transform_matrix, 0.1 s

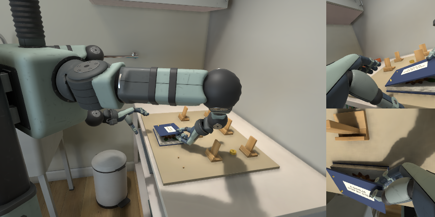R 432 -280 62, 12 98 -12, -9 -11 -99, 1, tips 12 32 105, 20 45 106, 6 46 105, -8 36 47. L 374 -126 86, 49 -57 -66, -83 -6 -55, 81, tips 13 10 103, 18 -89 104, 3 -89 105, -11 -90 102. Base. Camera -233 -599 472, 79 48 -38, 53 -85 4
right matrix: 0.989 -0.085 0.122 0.432 -0.131 -0.114 0.985 -0.280 -0.070 -0.990 -0.124 0.062; gripper: 0.001; thumb: 0.012 0.032 0.105; index: 0.020 0.045 0.106; middle: 0.006 0.046 0.105; ring: -0.008 0.036 0.047
left matrix: -0.274 -0.830 0.486 0.374 -0.821 -0.061 -0.567 -0.126 0.500 -0.555 -0.665 0.086; gripper: 0.081; thumb: 0.013 0.010 0.103; index: 0.018 -0.089 0.104; middle: 0.003 -0.089 0.105; ring: -0.011 -0.090 0.102
base: 0.000 0.000 0.000

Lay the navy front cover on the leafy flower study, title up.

right matrix: 0.989 -0.086 0.122 0.433 -0.133 -0.139 0.981 -0.280 -0.068 -0.987 -0.149 0.062; gripper: 0.002; thumb: 0.012 0.032 0.104; index: 0.019 0.046 0.105; middle: 0.005 0.046 0.105; ring: -0.008 0.035 0.047
